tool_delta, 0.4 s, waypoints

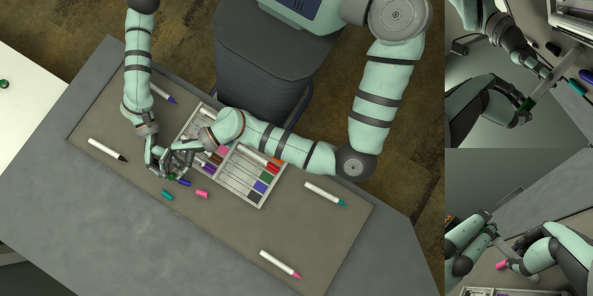R -128 1009 137, 85 15 -50, -52 33 -78, 11, tips 13 27 104, 18 50 105, 4 51 105. L -127 947 116, -37 31 -88, 93 5 -37, 12, tips 12 -26 104, 18 -50 106, 3 -50 105. Base. Camera 1893, 0 98 19, 100 0 0

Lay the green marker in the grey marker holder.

R501500500499499500489t501512496i499493498m500496498 L500500500500503501506t500503500i499497500m500497500 B500500500
